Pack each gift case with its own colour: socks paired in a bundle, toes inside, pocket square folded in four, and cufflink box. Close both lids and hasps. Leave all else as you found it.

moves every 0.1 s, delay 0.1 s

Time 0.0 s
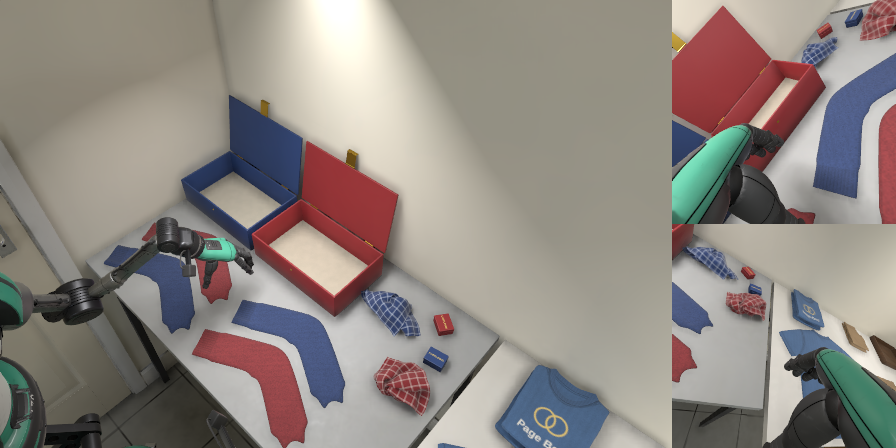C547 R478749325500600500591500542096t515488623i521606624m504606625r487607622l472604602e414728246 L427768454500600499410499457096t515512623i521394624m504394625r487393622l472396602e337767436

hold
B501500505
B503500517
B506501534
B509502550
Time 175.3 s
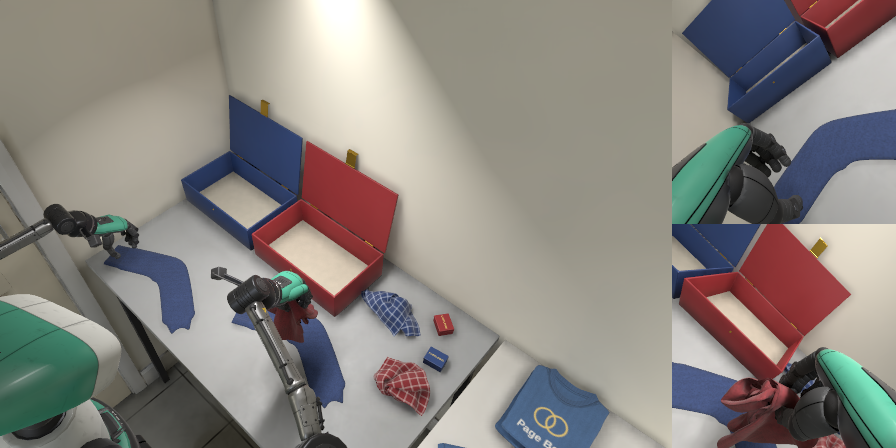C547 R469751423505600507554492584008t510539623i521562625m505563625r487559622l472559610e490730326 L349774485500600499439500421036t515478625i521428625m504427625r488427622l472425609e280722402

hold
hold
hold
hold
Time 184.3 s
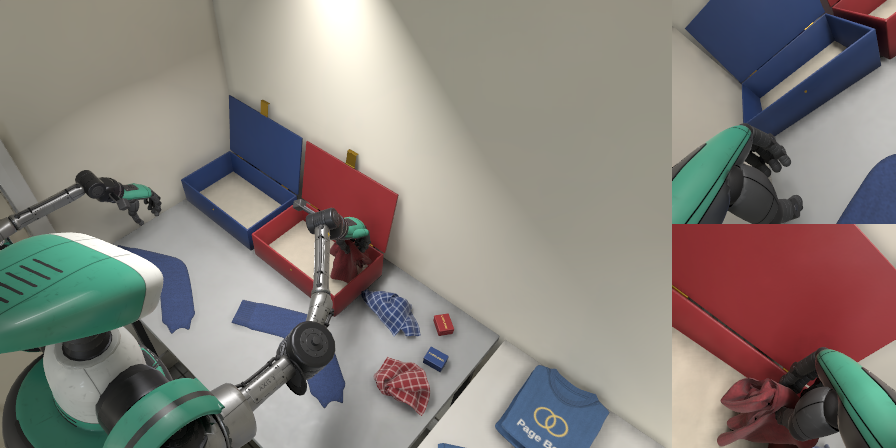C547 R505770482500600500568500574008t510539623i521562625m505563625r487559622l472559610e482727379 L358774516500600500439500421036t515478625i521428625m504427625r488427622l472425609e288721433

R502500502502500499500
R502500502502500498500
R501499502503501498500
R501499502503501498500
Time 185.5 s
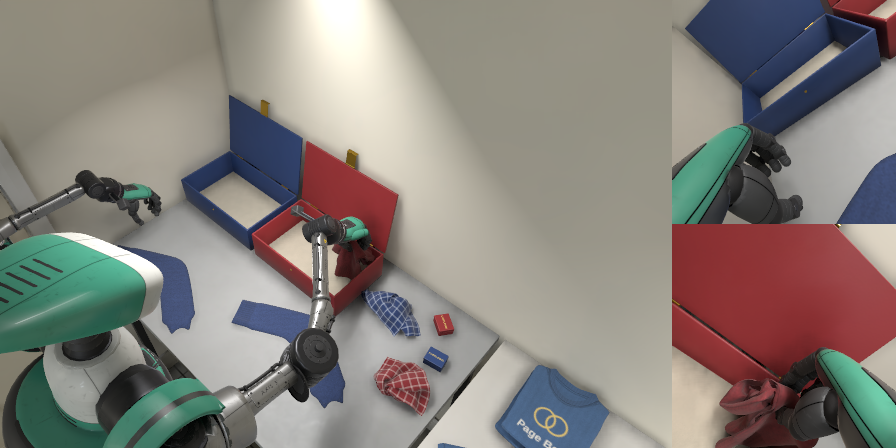C547 R507771484509599510567486573008t509540623i521562625m505563625r487559622l472559610e484730376 L358774516500600500439500421036t515478625i521428625m504427625r488427622l472425609e288721433

R500501500503501498500
R500501500503501498500
R500502500502500498500
R500503499502500498500
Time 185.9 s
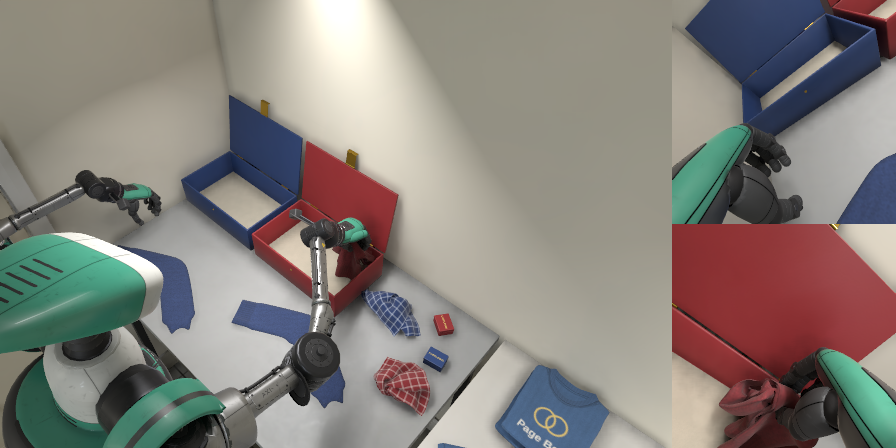C547 R507772485512598514567481572008t509540623i521562625m505563625r487559622l472559610e485732375 L358774516500600500439500421036t515478625i521428625m504427625r488427622l472425609e288721433

R499504499502500498500
R498505498502500498500
R498506498502500498500
R499506498i499482493
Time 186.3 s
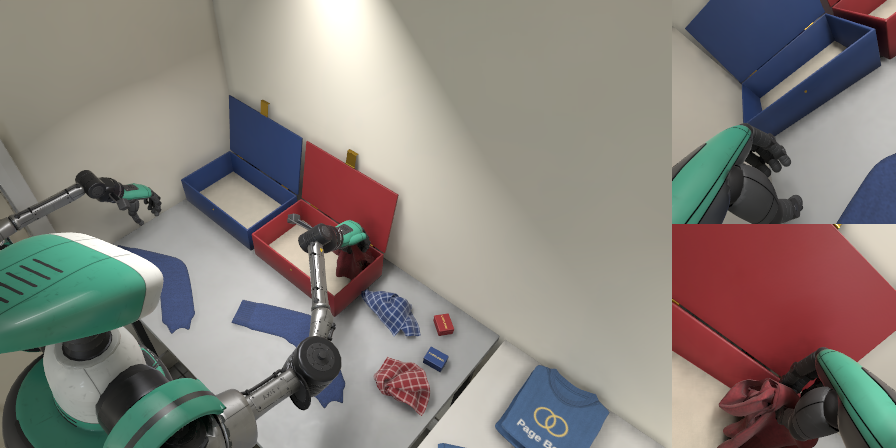C547 R507773485515597516566478572008t510540623i521562625m504563625r487559622l472559610e485733373 L358774516500600500439500421036t515478625i521428625m504427625r488427622l472425609e288721433

R499506498501500499500
R498505498501500499500
R497505498
R498505498
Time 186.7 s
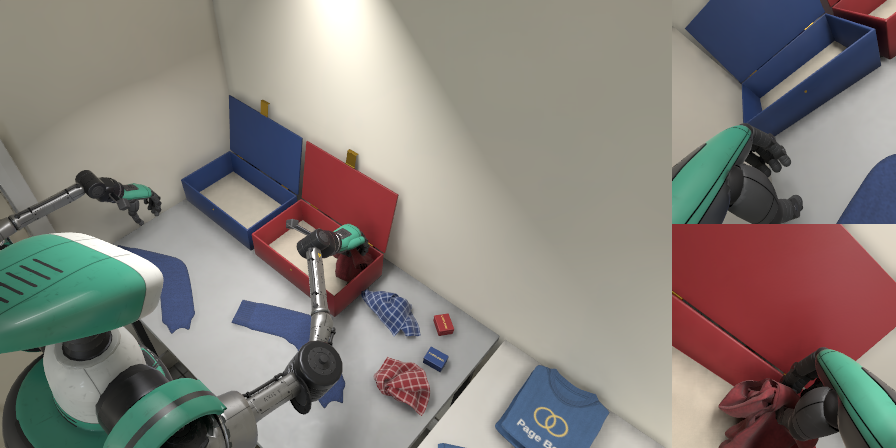C547 R506776484516597518566476571008t509540623i520562625m504563625r487559622l472559610e486735372 L358774516500600500439500421036t515478625i521428625m504427625r488427622l472425609e288721433

R499505498501500499500
R499505497
R498505497e503500497
R498505497
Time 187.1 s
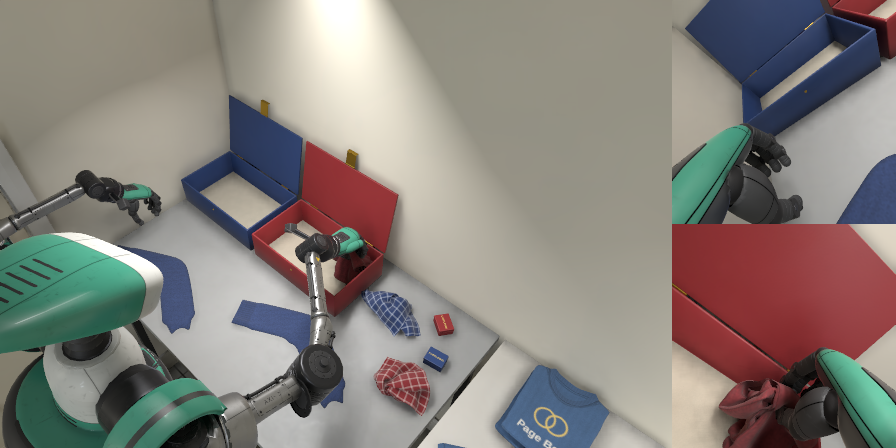C547 R505778483517597519565474571008t509540623i520562625m504563625r487559622l472559610e486737371 L358774516500600500439500421036t515478625i521428625m504427625r488427622l472425609e288721433

R498505497
R497505497
R497504497500501501500
R497504497
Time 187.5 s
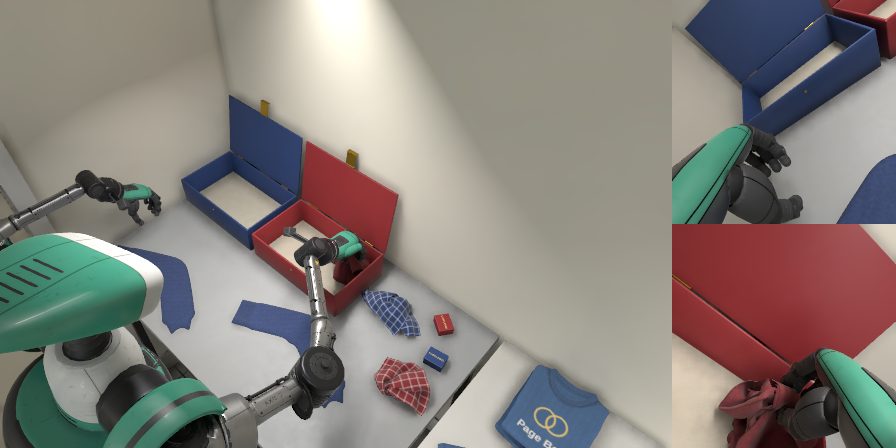C547 R504780482517597519565475571008t509540623i520562625m504563625r487559622l472559610e487737370 L358774516500600500439500421036t515478625i521428625m504427625r488427622l472425609e288722433

R497504497499500501500
R497504497
R498503497
R498504496
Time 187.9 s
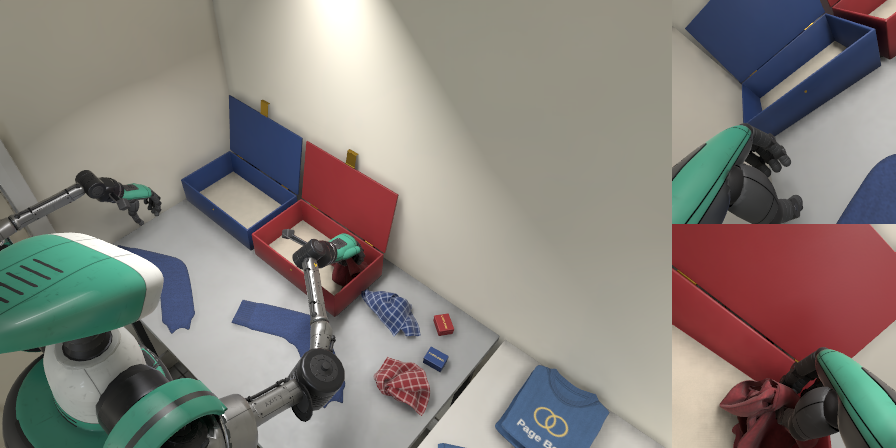C547 R503782481516597518566476571008t509540623i520562625m504563625r487559622l472559610e487738369 L358774516500600500439500421036t515478625i521428625m504427625r488427622l472425609e288722433

R497504496499500501500
R496504496
R497504497499500501500
R497504497
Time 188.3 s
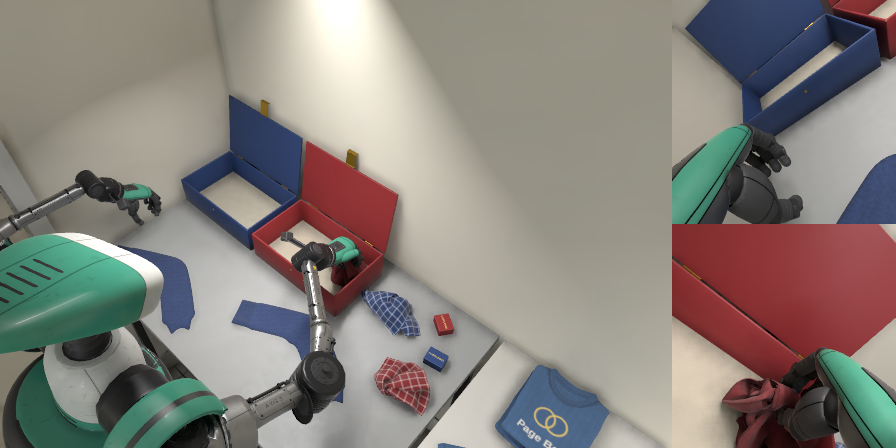C547 R502783479515597517566477572008t509540623i520562625m504563625r487559622l472559610e487739368 L358774516500600500439500421036t515478625i521428625m504427625r488427622l472425609e288722433

R497504497499501501500
R497504497499501501500
R497504497499500501500
R497504497499500501500
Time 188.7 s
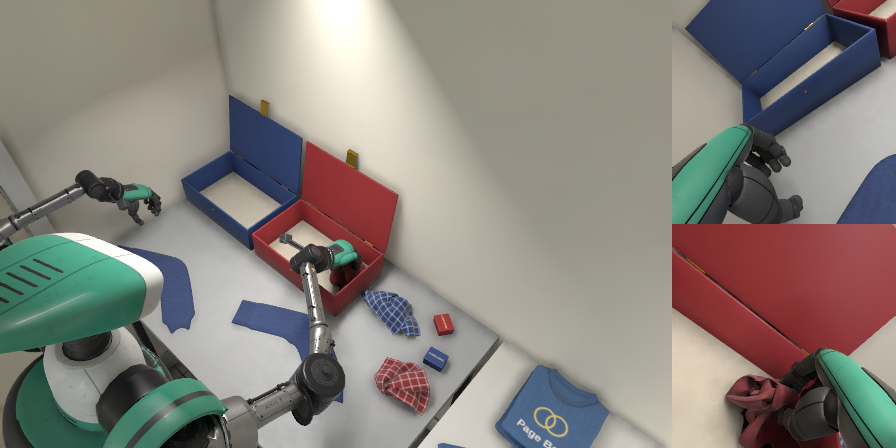C547 R501785478514598516567479572008t509540623i520562625m504563625r487559622l472559610e487740368 L358774516500600500439500421036t515478625i521428625m504427625r488427622l472425609e288722433

R498504497498500501500
R497504497498500502500
R497504497498500502500
R497505497498500502500
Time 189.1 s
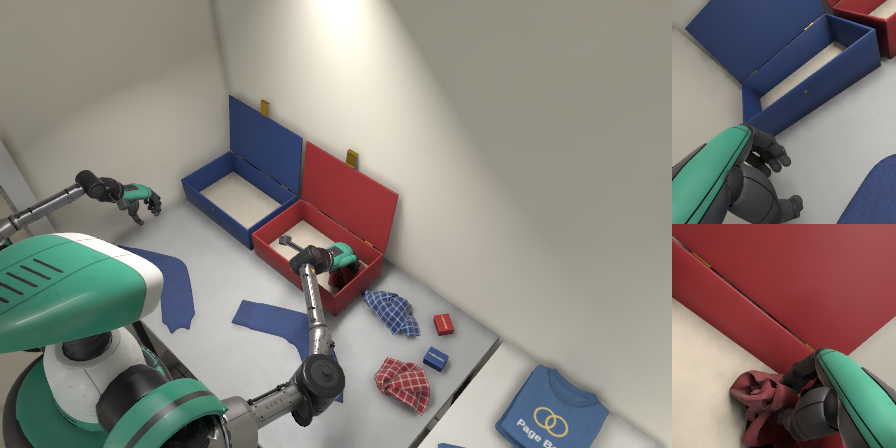C547 R500787477512598513567482572008t509540623i520562625m504563625r487559622l472559610e487740367 L358774516500600500439500421036t515478625i521428625m504427625r488427622l472425609e288722433

R498505497498500502500
R498504497498500502500
R498504498497501502500
R498504498497501502500
